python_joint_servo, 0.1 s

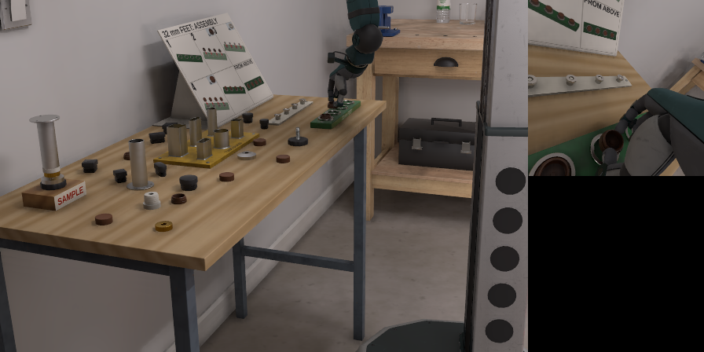R joints 52 92 104 -55 19, 326 -301 36, 19 7 -98, 38 -92 1, 15, tips 17 25 107, 17 65 108, 6 45 63. Torso joints 971. Base. Camera 108 1684 504, 20 -93 -32, -98 -20 -4
arm.servo_j([0.909, 1.602, 1.822, -0.962, 0.337])
arm.gripper.move(0.015)
arm.move_thumb(0.017, 0.025, 0.107)
arm.move_index(0.017, 0.065, 0.108)
arm.move_middle(0.006, 0.045, 0.063)
torso.move(0.971)
base.move(0.000, 0.000, 0.000)

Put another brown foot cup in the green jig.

arm.servo_j([0.910, 1.644, 1.777, -0.960, 0.336])
arm.gripper.move(0.000)
arm.move_thumb(0.017, 0.029, 0.105)
arm.move_index(0.018, 0.059, 0.106)
